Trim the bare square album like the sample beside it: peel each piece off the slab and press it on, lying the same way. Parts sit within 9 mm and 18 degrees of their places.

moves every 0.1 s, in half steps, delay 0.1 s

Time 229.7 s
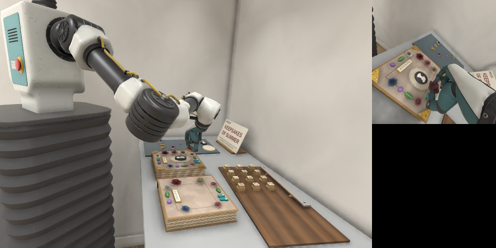C514 R509579451500600500463500593017t517524607i517568608m506545563r490542556l478541551e481524361

B501501496
B503502483
R498498502 B507504464
B509506450
B510507447
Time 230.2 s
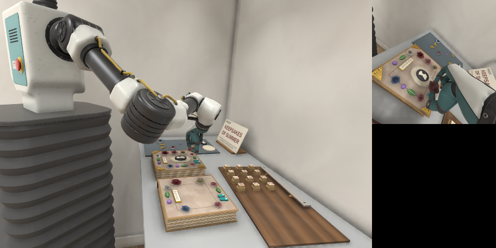C514 R511579444500600500470500595017t517524607i517568608m506545563r490542556l478541551e475524356

B509505455
B506503470
hold
hold
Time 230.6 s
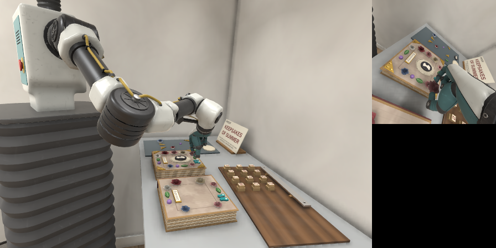C514 R513579435500600500481500598017t517524607i517568608m506545563r490542556l478541551e469524350

hold
hold
hold
hold
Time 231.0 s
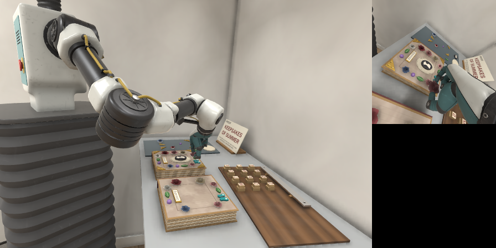C514 R513579434500600500480500598017t517524607i517568608m506545563r490542556l478541551e469524351

hold
hold
hold
R498498496500496500500
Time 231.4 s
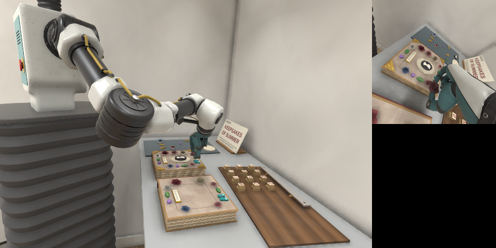C514 R513579434500600500480500598017t517524607i517568608m506545563r490542556l478541551e469524351

R496500488500490500500
R493504472500480500500
R490508458500472500500
R488510446500468500500
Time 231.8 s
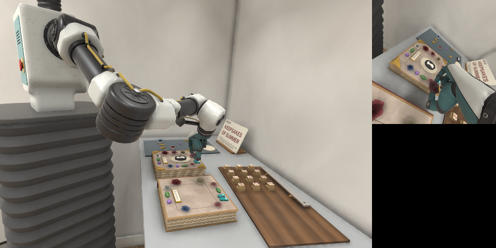C514 R512580430500600500471500596017t517524607i517568608m506545563r490542556l478541551e470521349

R486512441500468500500
R483512435500470500500
R483514433500472500500
R485512437498476500500
